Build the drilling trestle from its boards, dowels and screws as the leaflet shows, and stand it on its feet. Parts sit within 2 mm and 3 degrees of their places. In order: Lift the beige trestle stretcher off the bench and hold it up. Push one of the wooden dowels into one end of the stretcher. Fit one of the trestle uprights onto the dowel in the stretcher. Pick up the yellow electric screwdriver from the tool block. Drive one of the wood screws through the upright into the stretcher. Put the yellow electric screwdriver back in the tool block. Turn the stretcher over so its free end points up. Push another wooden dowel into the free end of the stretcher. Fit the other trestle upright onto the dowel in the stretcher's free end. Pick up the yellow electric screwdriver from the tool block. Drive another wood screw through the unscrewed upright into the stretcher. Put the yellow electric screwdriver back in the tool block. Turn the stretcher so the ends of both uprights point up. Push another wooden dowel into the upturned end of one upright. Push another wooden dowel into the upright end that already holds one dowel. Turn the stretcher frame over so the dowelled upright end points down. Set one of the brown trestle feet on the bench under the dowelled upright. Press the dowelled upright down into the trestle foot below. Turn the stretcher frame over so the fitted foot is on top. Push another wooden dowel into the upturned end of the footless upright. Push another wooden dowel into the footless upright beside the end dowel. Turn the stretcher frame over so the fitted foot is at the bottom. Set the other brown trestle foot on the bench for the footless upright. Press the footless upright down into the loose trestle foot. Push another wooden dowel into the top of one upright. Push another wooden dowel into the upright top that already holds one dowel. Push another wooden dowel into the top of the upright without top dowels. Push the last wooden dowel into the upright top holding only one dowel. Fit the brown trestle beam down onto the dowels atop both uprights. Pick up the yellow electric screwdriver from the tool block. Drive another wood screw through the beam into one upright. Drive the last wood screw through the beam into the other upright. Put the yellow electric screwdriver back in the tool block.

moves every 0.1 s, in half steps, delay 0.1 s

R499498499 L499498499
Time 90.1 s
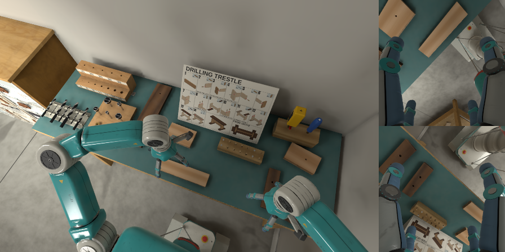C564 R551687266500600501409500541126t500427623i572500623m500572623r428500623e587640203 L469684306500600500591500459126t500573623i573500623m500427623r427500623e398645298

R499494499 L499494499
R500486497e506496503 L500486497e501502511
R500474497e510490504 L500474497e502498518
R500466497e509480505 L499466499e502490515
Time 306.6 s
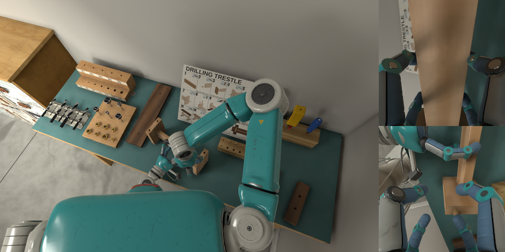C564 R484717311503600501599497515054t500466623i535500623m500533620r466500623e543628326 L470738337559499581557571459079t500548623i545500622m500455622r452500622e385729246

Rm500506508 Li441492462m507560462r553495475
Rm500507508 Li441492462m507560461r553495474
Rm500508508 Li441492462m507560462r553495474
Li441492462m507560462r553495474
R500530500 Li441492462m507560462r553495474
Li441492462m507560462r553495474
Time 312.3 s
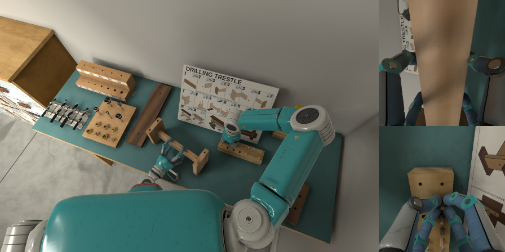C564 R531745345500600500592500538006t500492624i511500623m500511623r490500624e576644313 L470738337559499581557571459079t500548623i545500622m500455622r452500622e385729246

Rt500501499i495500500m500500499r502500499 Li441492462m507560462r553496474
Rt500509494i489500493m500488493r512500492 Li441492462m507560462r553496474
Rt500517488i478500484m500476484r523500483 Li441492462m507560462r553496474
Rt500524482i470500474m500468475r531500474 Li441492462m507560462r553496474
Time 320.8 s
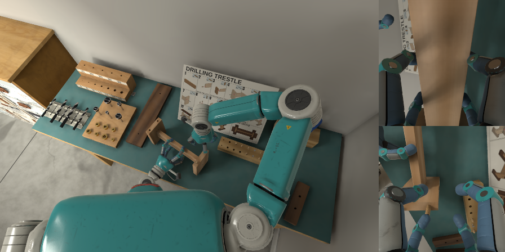C564 R499714332500600499599500514056t500465623i535500623m500535623r465500622e562628319 L470738337559499581558571459079t500548623i545500622m500455622r452500622e385729245

R501526501503500500500 Li440492462m507559462r553496474
R501530501r499500503 Li440492462m507559462r553496474
R501532501r499500504e490514508 Li441492462m507559462r553496474
R501532501r499500505 Li441492462m507559462r553496474
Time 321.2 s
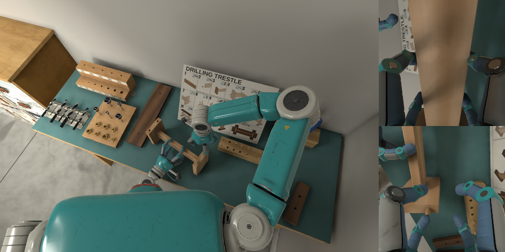C564 R499717332500600498599500514056t500465623i535500623m500535623r466500619e561629320 L470738337559499581558571459079t500548623i545500622m500455622r452500622e385729246

R503532503r499500506 Li441492462m507559462r553496474
R503532503r499500507 Li441492462m507559462r553496474
R503530503r498500507 Li441492462m507559462r553496474
R503530503r498500508 Li441492462m507559462r553496474
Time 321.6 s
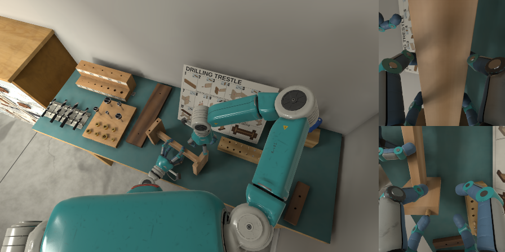C564 R499718331500600497599500515056t500465623i535500623m500535623r465500620e561629320 L470738337559499581558571459079t500548623i545500622m500456622r452500622e385729246

Li441492462m507559462r553496474
Rr498500508 Li441492462m507559462r553496474
Li441492462m507559462r553496474
Li441492462m507559462r553496474
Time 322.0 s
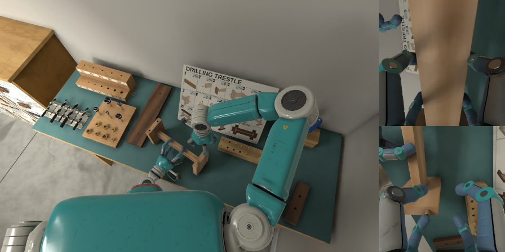C564 R499717332500600496599500515056t500465623i535500623m500535623r465500622e561629320 L470738337559499581557571459079t500548623i545500622m500456622r452500622e385729246

Lt500458486i441492462m507559462r553496474
R504536501 Li441492462m507559462r553496474
Li441492462m507559462r553496474
Li441492462m507559462r553496474
Li441492462m507559462r553496474
Li441492462m507559462r553496474
Li441492462m507559462r553496474
Li441492462m507559462r553496474
R503526503t500492500i508500500m500509500r488500505 Li441492462m507559462r553496474
R503506503t500483500i517500500m500517500r476500503 Li441492462m507559462r553496474
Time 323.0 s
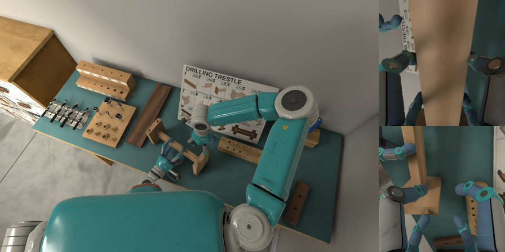C564 R499717332500600496599501515058t500464623i536500623m500536623r465500624e561629320 L470738337559499581557571460079t500548623i545500622m500455622r452500622e385729246

R503498500t500482500i518500500m500518500r471500501 L501494501i441492462m507559462r553496474
R501500496r470500498 L500490500i441492462m507559462r553496474
R500494497r489500497 L505480494i441492462m507559462r553496474e516500482
R500488497r504500497 L512462490i441492462m507559462r553497474e505500494
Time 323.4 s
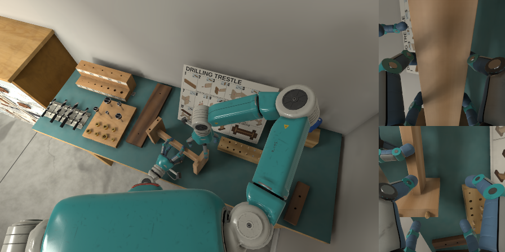C564 R499717332500600499599500514092t500447623i552500623m500552623r436500625e562629320 L471735337559499581557571459079t500548623i545500622m500455622r452500622e387729244

R500480500r509500499 L525444482i441492462m507559462r553497474e491498519
R500472500i501500500m500501500r509500499 L541430473i441492462m507559462r553497474e488496537
R504470501r512500500 L556422462503502503500i441492462m507560461r553497474e501496541
R516476506503500503500r520500502 L567420453506502508500t500453480i441500463m500559462r562500464e519496536
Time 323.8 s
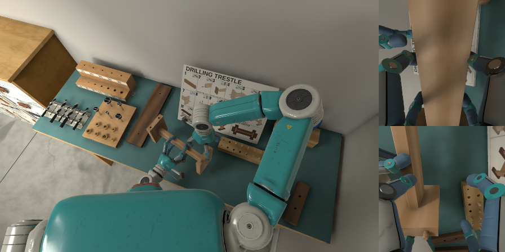C564 R501713331501600498599499516094t500446623i553500623m500553623r428500619e563627319 L475725334558501582558571459078t500548623i544500622m500456622r451500622e385729247

R524488509r530500505 L564430456512504514500e527496530
R532502513506504503500r538500508 L552446464516506518500e522496526
R536514517506506503500r544500507 L544458467518506519500e515498525
R541518518507506501500r548500507 L538462470519508517500
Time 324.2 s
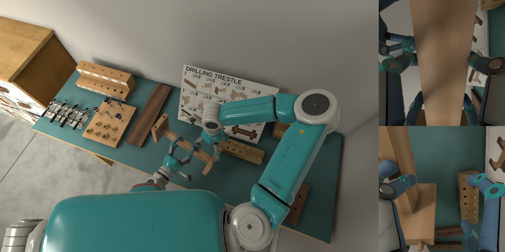C564 R510712330501600497598500521094t500446623i554500623m500554623r422500615e570625314 L482716330556503583548581465078t500548622i543500622m500457622r451500622e387728254

R553520513507504501500r551500505 L531468474518510516500
R566522508506502500500r550500503 L523478478518510516500
R578526501504500501500r542500499e547508457 L516486482518510519500
R590528490503496500500e551504447 L508494488517510520500
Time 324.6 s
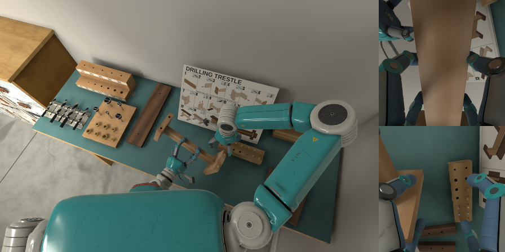C564 R526717332499600500597501524094t500446623i554500623m500554623r469500621e582627304 L487712326557501582532592476078t500548622i544500622m500457622r451500622e389727259

R598532473501494499500r490500502 L497498500518504522500
R594532461500492500500r474500503 L499496499518502522500
R590532452500492500500r471500503 L500496500524502533500
R582532442501492499500r480500500 L500496500536502549500
